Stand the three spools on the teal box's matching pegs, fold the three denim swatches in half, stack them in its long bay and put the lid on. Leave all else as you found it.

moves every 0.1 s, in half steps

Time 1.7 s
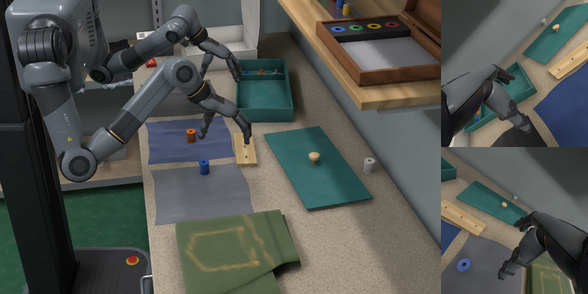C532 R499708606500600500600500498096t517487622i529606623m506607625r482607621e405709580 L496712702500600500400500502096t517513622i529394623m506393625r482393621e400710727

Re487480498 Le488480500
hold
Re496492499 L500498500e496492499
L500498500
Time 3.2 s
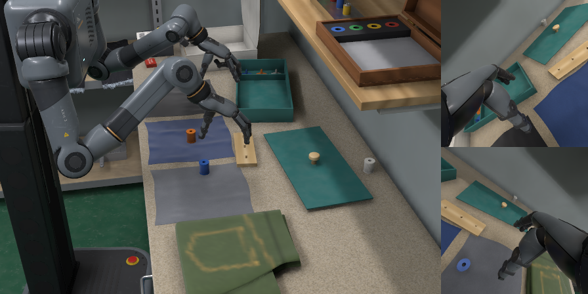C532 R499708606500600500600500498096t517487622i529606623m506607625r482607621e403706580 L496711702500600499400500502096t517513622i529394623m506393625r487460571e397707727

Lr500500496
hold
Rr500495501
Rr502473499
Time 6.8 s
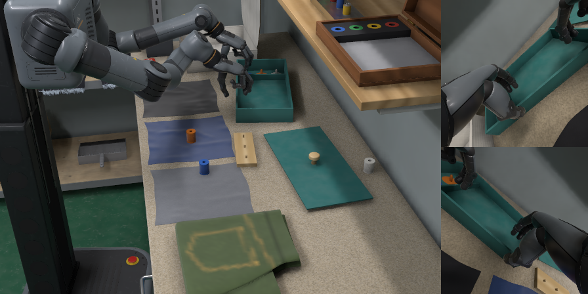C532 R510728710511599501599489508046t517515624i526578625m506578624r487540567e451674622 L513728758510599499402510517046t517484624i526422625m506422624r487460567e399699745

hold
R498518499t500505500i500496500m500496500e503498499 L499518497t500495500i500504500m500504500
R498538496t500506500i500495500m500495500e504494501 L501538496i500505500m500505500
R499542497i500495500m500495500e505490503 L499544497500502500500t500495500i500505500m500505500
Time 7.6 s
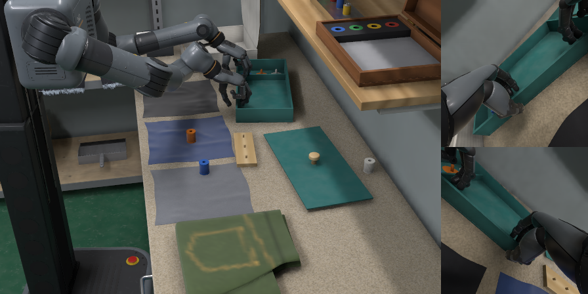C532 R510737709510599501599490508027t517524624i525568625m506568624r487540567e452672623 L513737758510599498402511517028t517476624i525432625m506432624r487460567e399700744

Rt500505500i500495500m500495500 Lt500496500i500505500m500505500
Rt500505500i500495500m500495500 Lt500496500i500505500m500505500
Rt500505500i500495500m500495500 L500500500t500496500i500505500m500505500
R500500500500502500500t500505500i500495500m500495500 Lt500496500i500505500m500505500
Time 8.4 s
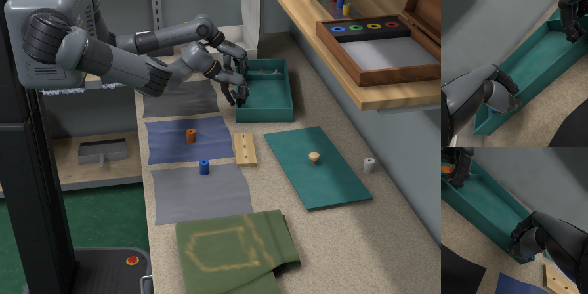C532 R511737709510599501599490507005t517536624i525560625m506557625r487540567e452672623 L513737758510599498402511517006t517466624i524444625m506445625r487460567e399700744

Rt500505500i500501500m500501500 Lt500495500i499506500m500505500
R497500493500496500500t500505500 L494500491500496500500t500492497i500504498m500503498
R497500476500490500500t501508497i500496499m500494498r500500499e521494461 L482500476500490500500t502481492i499509495m500507495r500500497
R497500457500486500500t502518492i499490497m500488495r500500497e527492437 L469502456500486500500t504472487i499515492m500512492
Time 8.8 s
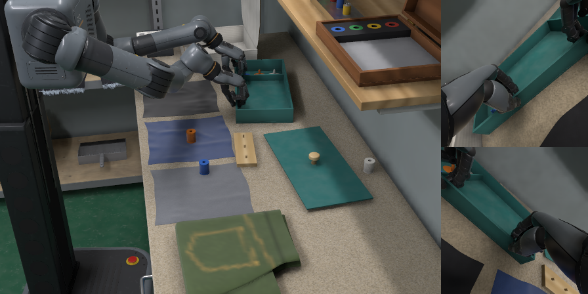C532 R510737707511599501599489512002t517540624i525560625m506557625r487540566e454672619 L510737755511599499401511513001t517463623i524445625m506447624r487460565e397701742

R495500442500480500500t503527486i499485494m500484492e524496420 L461500439500480500500r500500497
R495500439502478501500i499487495r500500497e518496418 L458498436500478500500i499516493m500513493r500500497
R495500449502482501500i499487495m500485493r500500497 L462498444500482500500r500500497
R497500465499486502500t502516493i499492497m500491496r500500499 L473498461500488500500t502484494i499510496m500508496r500500499
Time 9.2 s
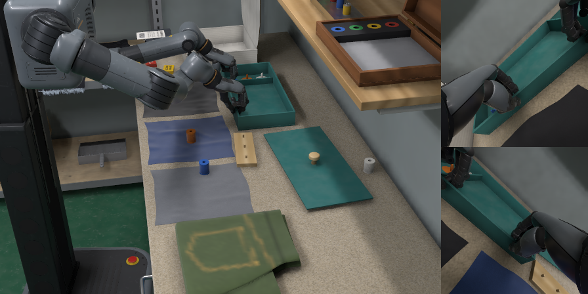C532 R509737696511599503596489525000t517541623i525559624m506556625r487540563e458671603 L503737744511599501401511499000t517462623i524445624m506447624r487460562e387706730

R498500484t500503499i500499499m500498499r500500501 L488500482500494500500t500497499i500502499m500501499r500500502
Rt500499500i500501500m500501500r500500502 Lt500501500i500499500m500499500
Rt500499500i500502500m500502500 Lt500501500i500498500m500498500
Rt500499500i500502500m500502500 Lt500501500i500498500m500498500
Rt500498500i500502500m500502500 Lt500502500i500498500m500497500
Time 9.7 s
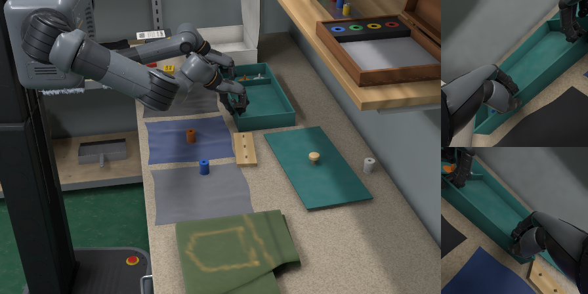C532 R509737694510599503596490528005t517538623i525561624m506559625r487540564e458670600 L501737742511599501401511497005t517465623i524442625m506445624r487460564e386706728

Rt500490500i501507500m500507500r500500501 Lt500508500i501492500m500491500r500500501
Rt500485500i501512500m500512500r500500502 L500500500t500514500i501487500m500486500r500500502
Rt500485500i501512500m500512499 Li501487500m500486500r500500502
R498500499i501506500 Lr500500502
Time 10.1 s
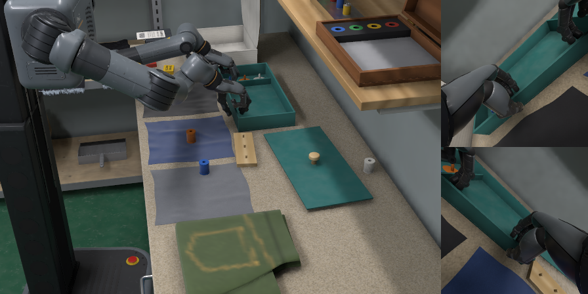C532 R509737694510599503596490528029t517525623i526572624m506570625r487540566e458670600 L501737742511599501401511497029t517477623i526431625m506431624r487460565e386706728

Ri500501500m500503500r500500501
hold
hold
hold
R500480500 L500480500
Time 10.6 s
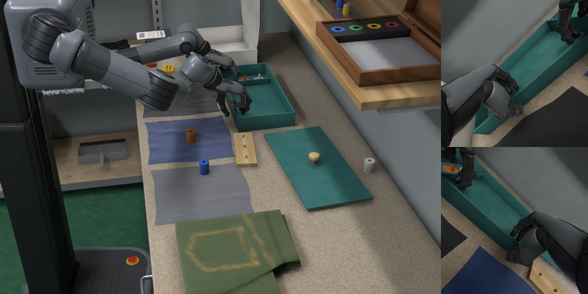C532 R509737694510599503596490528035t517521623i526573624m506573625r487540567e458670600 L501737742511599501401511497036t517480623i526427625m506427624r487460566e386706728

R501456498t500497500i500502500m500503500 L499456497t500503500i500497500m500496500
R499432490t500491500i501508500m500509500e515470477 L497434491499502502500t500508500i501492500m500492500
R497424472500502500500t500486500i501513500m500514500e517466463 L491428477499506502500
R491442444499504502500t500483500i502516500m500516500e508474441 L484446449499516502500
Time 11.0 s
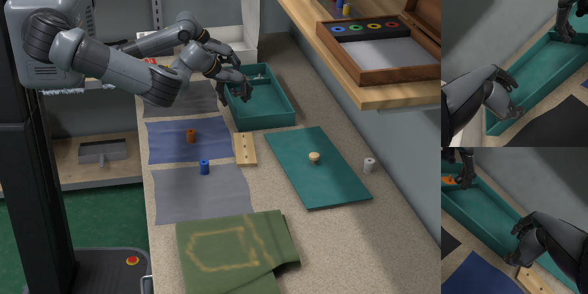C532 R509724691510599503596489527051t517513623i527581624m506581625r487540567e461665595 L500724739510599500401510499048t516486623i526421625m506421624r487460566e387706730

R489468419499506502500t500485500i501514500m500514500e497486421 L477474422501524503500
R487486403501506503500e488490413 L471492409501528506500
R485496399499506504500e480490410 L469504405499530504500
R486500397499508504500e472490412 L469508405499530504500
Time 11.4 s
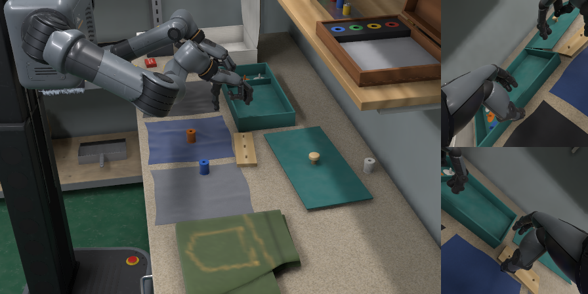C532 R506719671509600503597491523079t517498623i528595625m506595625r487540567e459662576 L494721721508600499402508519052t516487623i527419625m506419624r487460566e384706729

R486498397498508503500e466488413 L469508405499530504500
R483498398498506503500e462482415 L469508405499530504500
R484500396499506504500e457476417 L470510404501530506500
R486500397499508504500e452472420 L470508404502530504500
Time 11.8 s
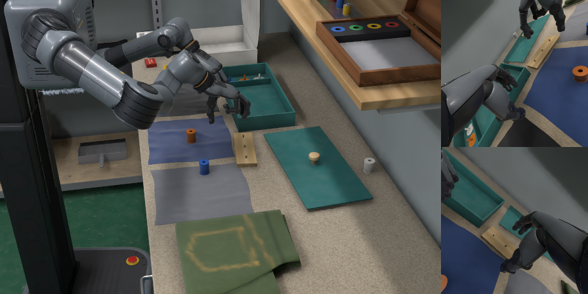C532 R503719649507600502598493518080t517498623i528595625m506595625r487540567e450658557 L487723700504600499409504541052t516487623i527419625m506419624r487460566e382706728

R486498397498508503500e447470427 L470506404501530503500
R485498399498506503500e442468431 L469506405501530503500
R485498399499506504500e439458433 L467508404499530504500
R487498400501508503500e436458441 L467514409499530504500
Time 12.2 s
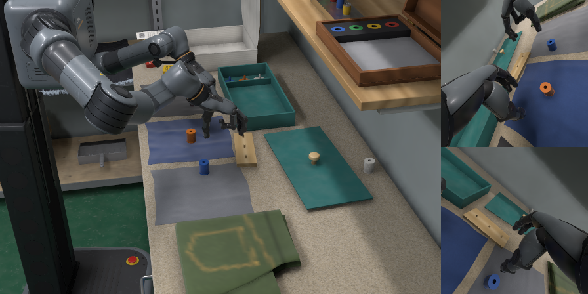C532 R499718626505600501599495513080t517498623i528595625m506595625r487540567e437651541 L480725678502600499420502561052t516487623i527419625m506419624r487460566e384707726

R488498399499508502500e434452447 L466520418501528503500
R485500399498506503500 L469526446502518501500
R484498401499506504500 L476526475502508501500
R485496399501508503500 L484518492499504502500
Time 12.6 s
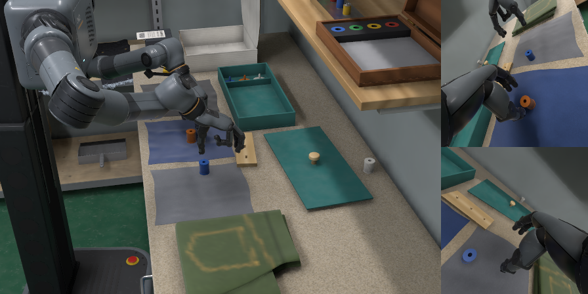C532 R497718607504600500600496509080t517498623i528595625m506595625r487540567e422640531 L474729666501600501430500571052t516487623i527419625m506419624r487460566e384707725

R485498399501508503500
R486500397499506504500
R486500397498506503500
R487498400499508502500
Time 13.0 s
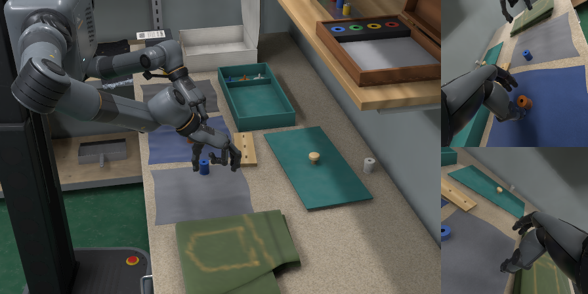C532 R493717584502600500600498504080t517498623i528595625m506595625r487540567e408628527 L473731665500600500431500572052t516487623i527419625m506419624r487460566e383707725

R486498405501506503500
R489498426501504503500 L500500500
R492498450499504502500
R498500474
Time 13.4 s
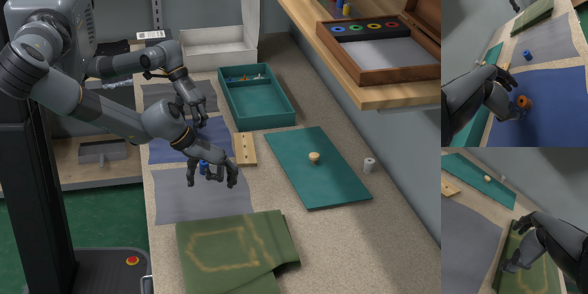C532 R491717566500600500600500500080t517498623i528595625m506595625r487540567e400621527 L473731665500600500431500572052t516487623i527419625m506419624r487460566e383707725

hold
hold
hold
L500520500t500496500i500503500m500502500
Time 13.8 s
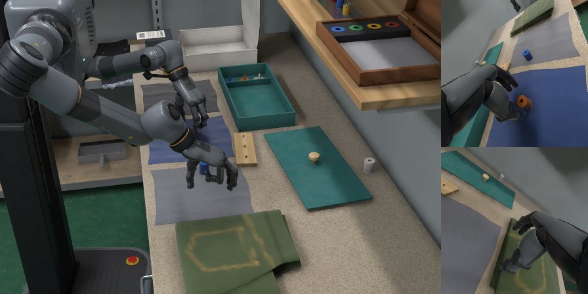C532 R490717564500600500600500499080t517498623i528595625m506595625r487540567e400620527 L473731665500600500431500572052t516487623i527419625m506419624r487460566e383707725

L500538500t500494500i500505500m500504500
L499542502
L499534502t500496500i500505500m500504500
L499520502t500497500i500505500m500504500
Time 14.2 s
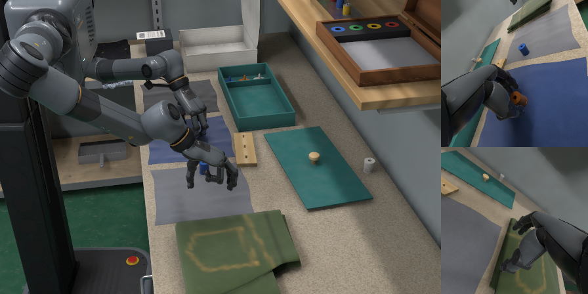C532 R491717564500600500600500499080t517498623i528595625m506595625r487540567e400620527 L473739665500600500431500572041t516482623i526425625m506424624r487460566e381706726

Lt500497500i500505500m500504500
Lt500497500i500505500m500504500
Lt500497500i500505500m500504500
Lt500497500i500505500m500504500
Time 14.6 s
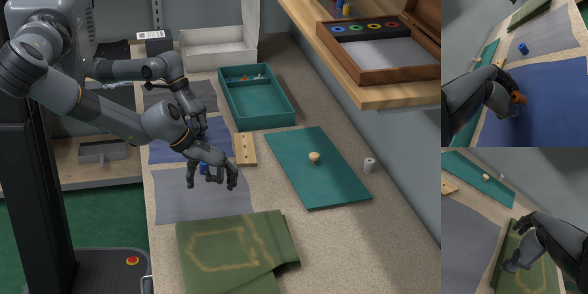C532 R491717564500600500600500499080t517498623i528595625m506595625r487540567e400620527 L473740666500600500431500572031t517478623i525432625m506429624r487460566e381706726

Lt500497500i500505500m500504500
Lt500497500i500505500m500504500
Lt500497500i500505500m500504500
Lt500501501i500500499m500504501
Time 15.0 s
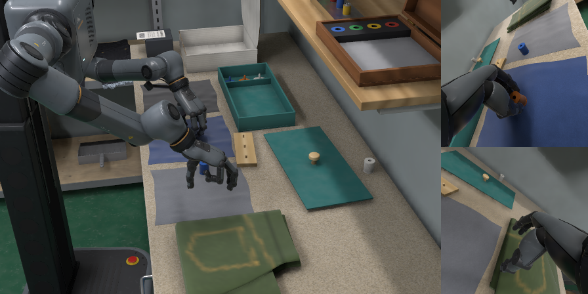C532 R491717564500600500600500499080t517498623i528595625m506595625r487540567e400620527 L473740666500600500431500572025t516476623i525436625m506434624r487460566e381706726

Lt500501500i500499499m500504500
Lt501496500i500503500m500500499
Lt501490498i500506500m500501499r500500498
Lr500500497
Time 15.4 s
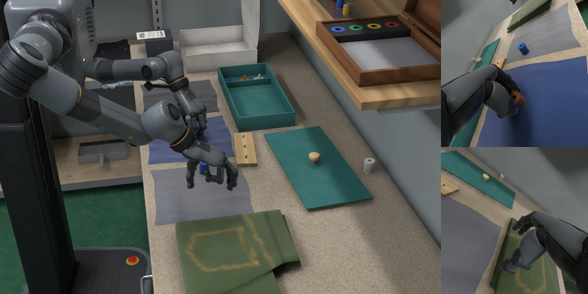C532 R491717564500600500600500499080t517498623i528595625m506595625r487540567e400620527 L473740666500600500431500572023t517475624i525437625m506435624r487460565e381706726

Li500505498m500502499
Lt501492498i500506498m500503499r500500497
L501496498t501491498r500500497
L505480496m500503499
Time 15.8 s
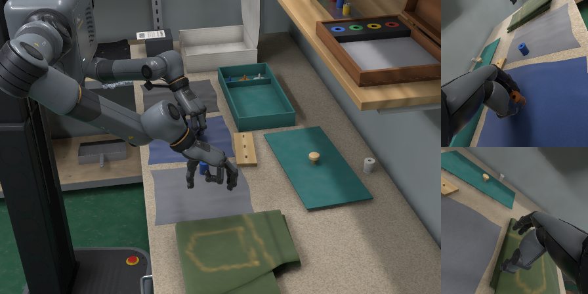C532 R490717564500600500600500499080t517498623i528595625m506595625r487540567e400620527 L473739665500600500431500572022t516475623i525437625m506435624r487460562e381706726

L511458498r500500497
L523436505
L532426516t501490498i499506498m500504499r500499497
R500500500 L538442544e542500506
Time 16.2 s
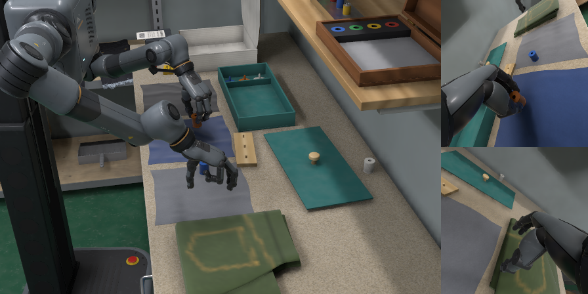C532 R490717564500600500600500499080t517498623i528595625m506595625r487540567e400620527 L479725668500600500431500572022t516475623i525437625m506435624r487459558e389707726

L541464572i499507498r500499498
L540486588t502489497r500499499
L540494596t502488497m500504498r500499499
L539498597r500499499
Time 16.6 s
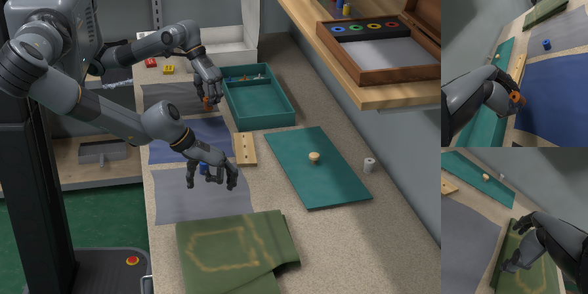C532 R490717564500600500600500499080t517498623i528595625m506595625r487540567e400620527 L488722688500600500431500572022t516474623i525437625m506435624r486458557e394705732

L537500596i499508498
L538500595e517488525
L539498597e522488524
L539498597
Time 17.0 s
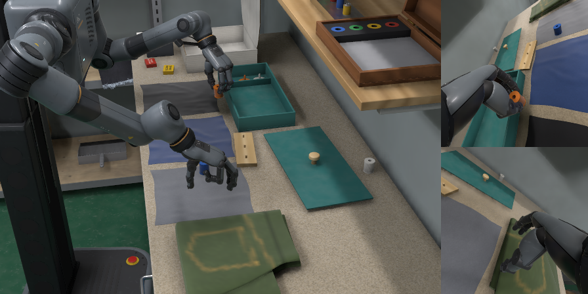C532 R490717564500600500600500499080t517498623i528595625m506595625r487540567e400620527 L496722709500600500431500572022t516474623i525437625m506435624r486457556e397703738

L539498597
L538500595
L540500596
L538498595
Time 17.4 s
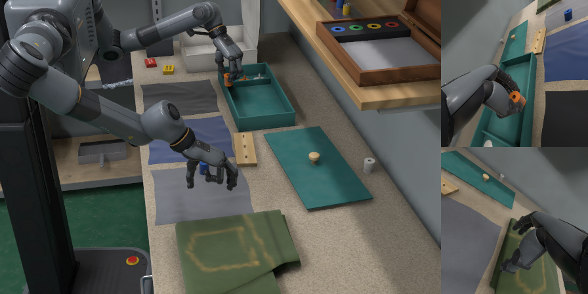C532 R490717564500600500600500499080t517498623i528595625m506595625r487540567e400620527 L504722727500600500431500572022t516474623i525437625m506435624r486457556e404698745

L537498596
L537498596
L537498596e545472520
L538500595
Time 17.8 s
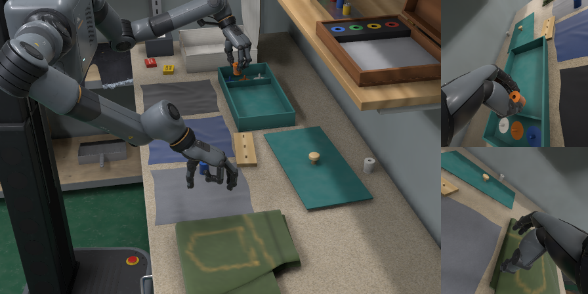C532 R490717564500600500600500499080t517498623i528595625m506595625r487540567e400620527 L513722751500600500431500572022t516474623i525437625m506435624r486457556e413692751

L539500593
L533508581
L525518567
L515530539
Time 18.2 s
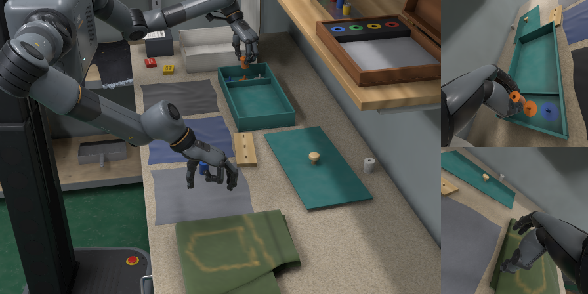C532 R491717564500600500600500499080t517498623i528595625m506595625r487540567e400620527 L520725768500600499431500572022t516474623i525437625m506435624r486457556e424684755

L505536515
L501526503
hold
hold
hold
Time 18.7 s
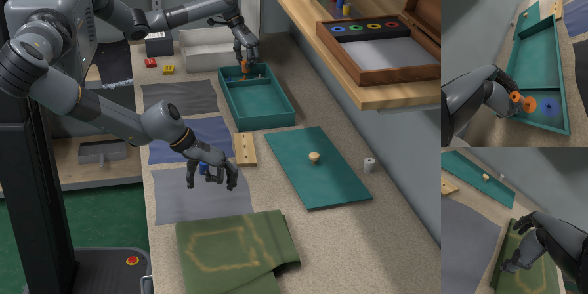C532 R490717564500600500600500499080t517498623i528595625m506595625r487540567e400620527 L520729768500600500431500572022t516474623i525437625m506435624r486457556e425684754

L499508497
L498518496
L498522496
L498524496
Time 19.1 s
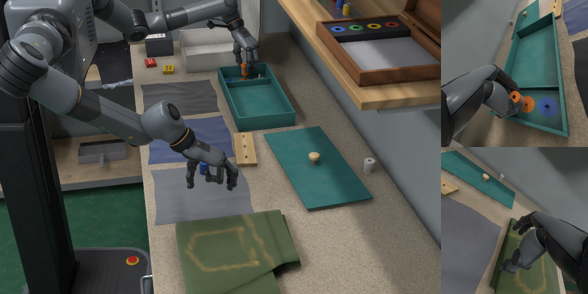C532 R490717564500600500600500499080t517498623i528595625m506595625r487540567e400620527 L520732768500600500431500572022t516474623i525437625m506435624r486457556e425685753

L499524497
L498528499
L497536501
L499542502t501492499i500506499m500503500
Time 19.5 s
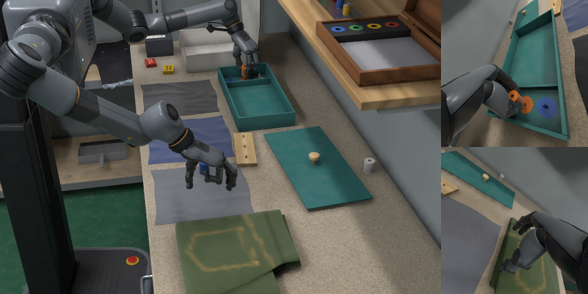C532 R490717564500600500600500499080t517498623i528595625m506595625r487540567e400620527 L520736767501600500431500572021t517474623i525439624m506435623r486457556e425685752

L501534503t500498500i500501500m500501500
L499520502t500501500i500497500m500500499
Lt499503500i500495500m500499499
Lt499503500i500495501m500498500
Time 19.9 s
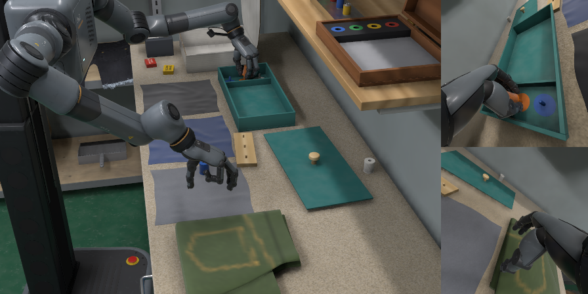C532 R490717564500600500600500499080t517498623i528595625m506595625r487540567e400620527 L520740768500600500431500572023t517475623i525438624m506434623r486457556e425686752

Lt500503500i500496500m500498500
Lt500505500i501493500m500495500r500501502
Li501492500m500495501r500501505
Lt500502500r500503506
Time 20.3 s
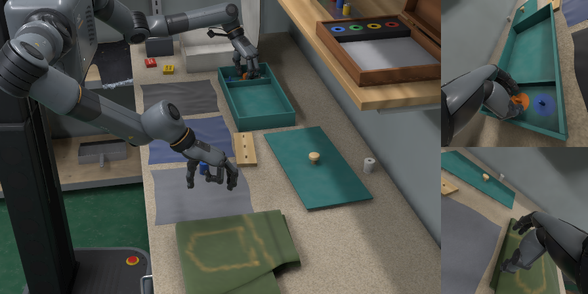C532 R491717564500600500600500499080t517498623i528595625m506595625r487540567e400620527 L520740768500600500431500572034t516480623i526430624m506429623r487458558e425686752

Lr500502506
Lt501499501r500501505
Lr500500504
hold
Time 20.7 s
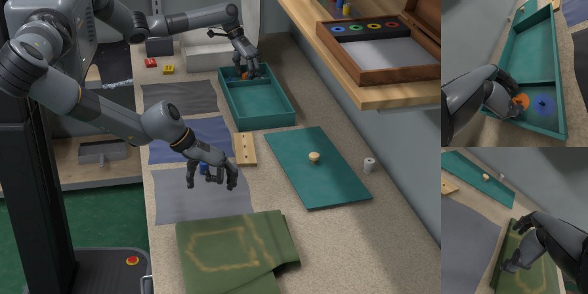C532 R490717564500600500600500499080t517498623i528595625m506595625r487540567e400620527 L520740768500600500431500572036t517480624i526427625m506428624r487460565e425686752

hold
L500476500
L498454496t500503500i500497500m500497500
L493440478t500508500i501492500m500492500
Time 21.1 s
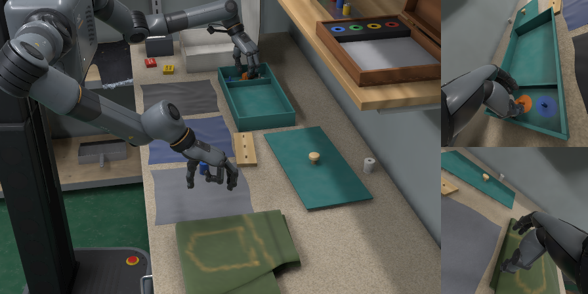C532 R491717564500600500600500499080t517498623i528595625m506595625r487540567e400620527 L520735767500600500431500572036t517480624i526427625m506427624r487460566e424685753

L488442456m500492500
L483462427
L478486406i500498500
L475500395
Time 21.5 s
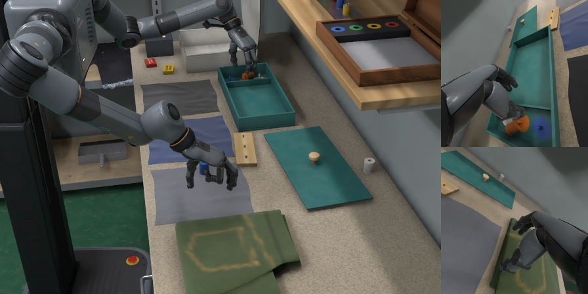C532 R490717564500600500600500499080t517498623i528595625m506595625r487540567e400620527 L517727755500600500431500572051t517487624i527420625m506419624r487460566e417691751

L475500395
L474500394
L473500396e473530465
L474502397e476528463
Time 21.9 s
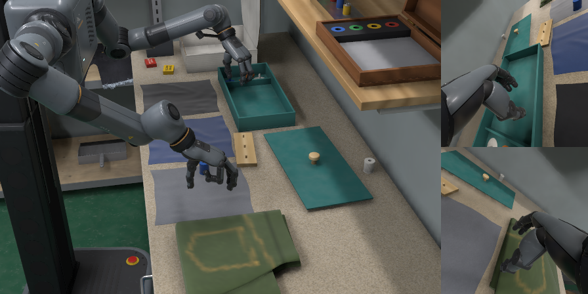C532 R490717564500600500600500499080t517498623i528595625m506595625r487540567e400620527 L511726729500600500431500572052t517487624i527419625m506419624r487460566e410698745

L475502395e480524465
L475500395e481520466
L474500394e484520466
L474500397e488518463
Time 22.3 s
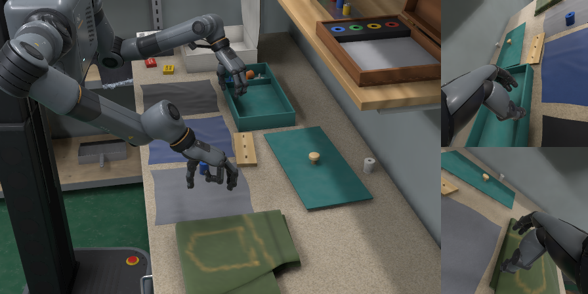C532 R490717564500600500600500499080t517498623i528595625m506595625r487540567e400620527 L505726706500600500430500572052t517487624i527419625m506419624r487460566e406702737

L474500394
L474500394
L474500394
L474500397
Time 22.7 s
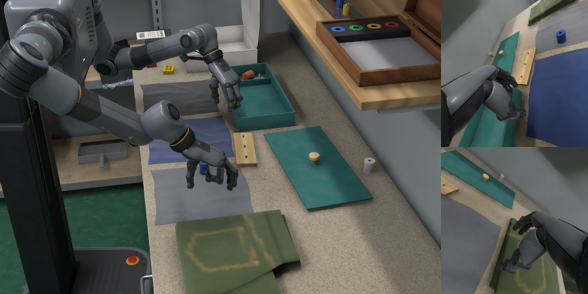C532 R490717564500600500600500499080t517498623i528595625m506595625r487540567e400620527 L499726683500600500431500572052t517487624i527419625m506419624r487460566e404705729

L475500395
L475500395
L474498394e514502476
L473498396e521500483
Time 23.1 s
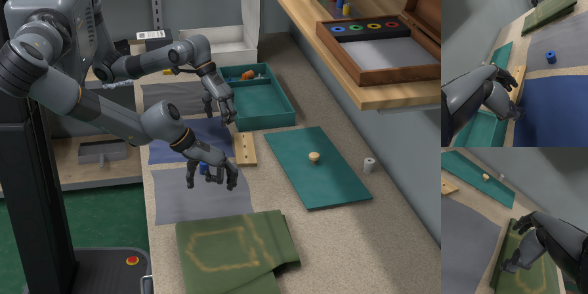C532 R490717564500600500600500499080t517498623i528595625m506595625r487540567e400620527 L494726660500600500431500572052t517487624i527419625m506419624r487460566e406707721

L474500397e530496486
L474500397e541492489
L474500397e544490484
L474504397e551486484
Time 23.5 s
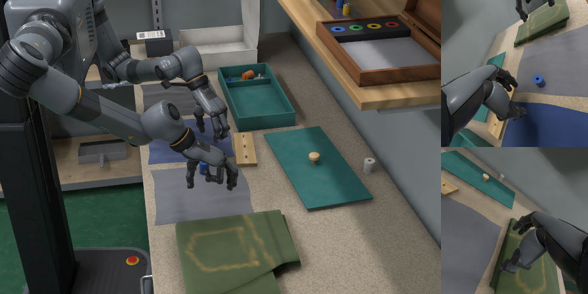C532 R490717564500600500600500499080t517498623i528595625m506595625r487540567e400620527 L488726637500600501431499572052t517487624i527419625m506419624r487460566e415705717

L477510404e559480486
L485522432e547482497
L491528463e530488505
L495520485e514494507
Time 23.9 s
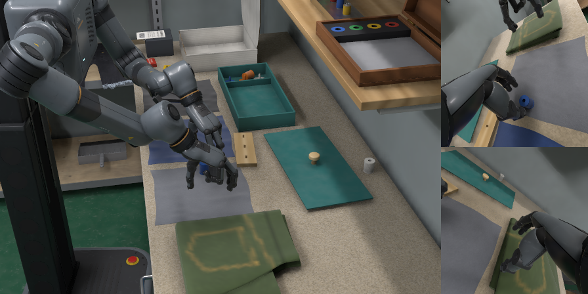C532 R490717564500600500600500499080t517498623i528595625m506595625r487540567e400620527 L484730621500600501431499572052t517487624i527419625m506419624r487460566e425702716

hold
hold
hold
L499518502t500497500i500503500m500503500
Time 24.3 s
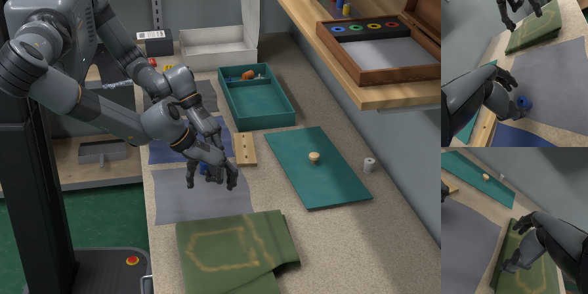C532 R490717564500600500600500499080t517498623i528595625m506595625r487540567e400620527 L484731621500600500431500572052t517487624i527419625m506419624r487460566e426701716

L498538503t500494500i500505500m500505500
L498542503
L499534502t500495500i500505500m500505500
L500520500t500496500i500505500m500505500
